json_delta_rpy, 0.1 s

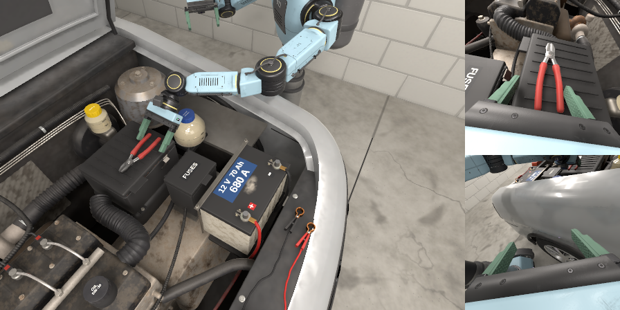R 414 -63 951, 5 84 -55, 100 -9 -5, 110. L 696 456 850, 58 55 -60, 68 -73 -1, 88. Camera 585 1103 1550, -15 -60 -79, -97 25 0

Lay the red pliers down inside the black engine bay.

{"left": {"position": {"x": 5.2, "y": -0.5, "z": 1.0}, "rotation": {"roll": 0.0, "pitch": 0.0, "yaw": 0.5}}}
